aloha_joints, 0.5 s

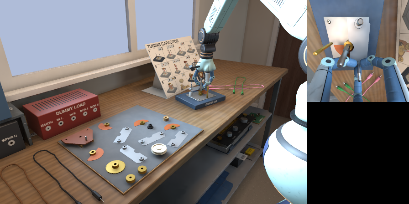R joints 28 43 91 5 39 12, 475 -269 859, 2 -2 -100, 72 -70 3, 9, tips 0 -11 131, 11 7 132, -11 6 133. Torso joints 286. Base. Camera -57 641 1234, 64 -65 -40, -72 -69 -3
[0.494, 0.743, 1.589, 0.084, 0.677, 0.217, 0.06, 0.000, -0.011, 0.131, 0.011, 0.007, 0.132, -0.011, 0.006, 0.133, 0.286, 0.000, 0.000, 0.000]

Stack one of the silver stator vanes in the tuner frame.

[0.493, 0.761, 1.587, 0.086, 0.660, 0.215, 0.00, 0.000, -0.004, 0.125, -0.002, -0.001, 0.122, 0.005, -0.001, 0.121, 0.286, 0.000, 0.000, 0.000]
